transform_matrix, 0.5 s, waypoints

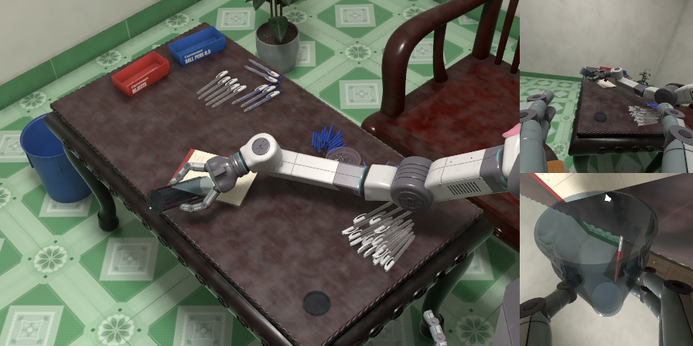R 969 -418 73, 90 30 -33, -43 73 -52, 50, tips 0 -36 145, 12 30 147, -12 32 146. L 496 98 256, 54 -83 -10, -82 -55 13, 126, tips 0 75 145, 12 -74 147, -12 -74 147. Camera 651 763 1412, 7 -68 -73, -100 -4 -6
right matrix: -0.086 -0.435 0.896 0.969 -0.611 0.734 0.297 -0.418 -0.787 -0.522 -0.328 0.073; gripper: 0.050; thumb: 0.000 -0.036 0.145; index: 0.012 0.030 0.147; middle: -0.012 0.032 0.146
left matrix: 0.163 -0.825 0.542 0.496 -0.010 -0.550 -0.835 0.098 0.987 0.131 -0.098 0.256; gripper: 0.126; thumb: 0.000 0.075 0.145; index: 0.012 -0.074 0.147; middle: -0.012 -0.074 0.147

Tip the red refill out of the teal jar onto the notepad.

right matrix: -0.057 -0.411 0.910 0.967 -0.577 0.758 0.306 -0.420 -0.815 -0.507 -0.280 0.078; gripper: 0.035; thumb: 0.000 -0.019 0.142; index: 0.012 0.018 0.144; middle: -0.012 0.018 0.144
left matrix: 0.163 -0.825 0.542 0.496 -0.010 -0.550 -0.835 0.098 0.987 0.130 -0.098 0.256
